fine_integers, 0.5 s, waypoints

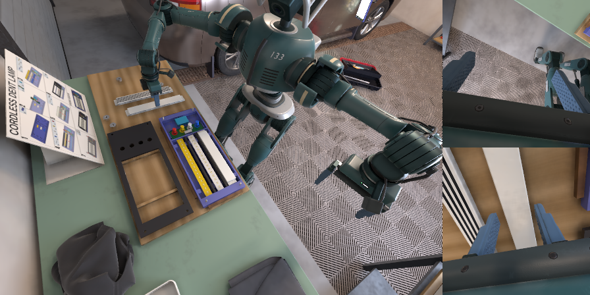R 410 -310 878, 0 0 -100, 26 96 0, 50. L 352 479 1101, 0 0 -100, 0 -100 0, 110. Base. Camera 748 365 1564, -47 -34 -82, -71 69 12
40958,-30959,87775,-4159,-31114,37,5048,35166,47949,110077,31416,5,46,11000,0,0,0

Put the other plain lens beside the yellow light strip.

40970,-30975,85808,-4160,-31124,30,5048,35164,47963,110093,31417,6,41,11000,0,-2,0
